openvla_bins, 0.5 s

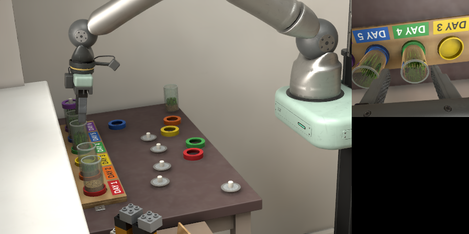R -262 -8 1574, -8 94 32, 26 33 -91, 61. Camera 659, -5 -93 -36

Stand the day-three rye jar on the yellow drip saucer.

179 96 188 130 160 142 142
